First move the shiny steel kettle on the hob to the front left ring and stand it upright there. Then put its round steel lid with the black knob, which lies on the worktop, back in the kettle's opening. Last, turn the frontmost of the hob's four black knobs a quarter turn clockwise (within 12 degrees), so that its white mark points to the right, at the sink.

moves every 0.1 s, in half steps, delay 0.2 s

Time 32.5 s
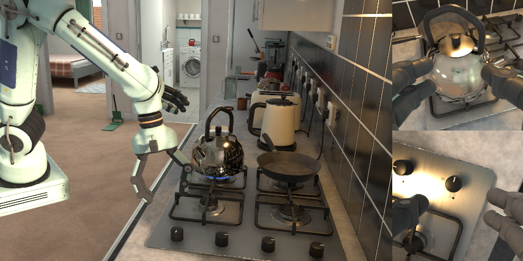C518 R482611468521597491402521495069t500453677i515544678m485545679e392497492 L485584580582547467462500407055t500540677i515462678m485462678e353504627

hold
R499502504
hold
hold
hold
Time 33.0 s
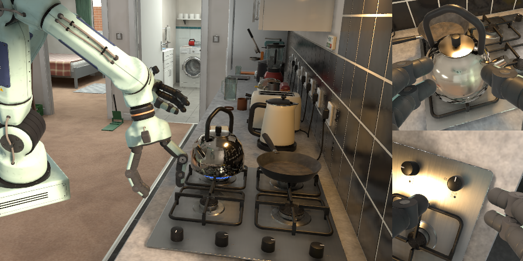C518 R480607468525596489403525495070t500453677i515545678m485545678e383495491 L485584580582547467462500407055t500540677i515462678m485462678e353504627

hold
hold
R495500505
hold
hold
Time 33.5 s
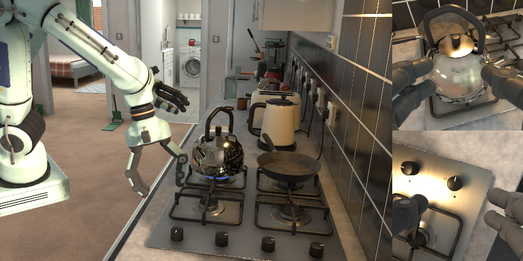C518 R480607468525596489403524495070t500453677i515545678m485545678e384495491 L485584580582547467462500407055t500540677i515462678m485462678e353504627

hold
hold
hold
hold
hold
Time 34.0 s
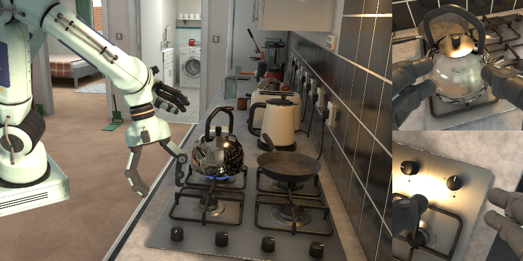C518 R480607468525596489403524495070t500453677i515545678m485545678e383495491 L485584580582547467462500407055t500540677i515462678m485462678e353504627

hold
hold
hold
hold
hold
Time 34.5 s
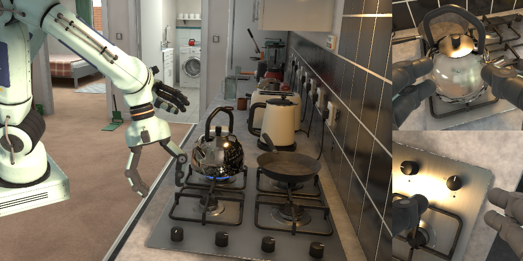C518 R480607468525596489403524495070t500453677i515545678m485545678e383495491 L485584580582547467462500407055t500540677i515462678m485462678e353504627

hold
hold
hold
hold
hold
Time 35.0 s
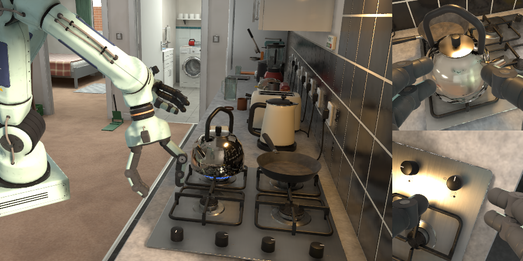C518 R480607468525596489403524495070t500453677i515545678m485545678e383495491 L485584580582547467462500407055t500540677i515462678m485462678e353504627

done
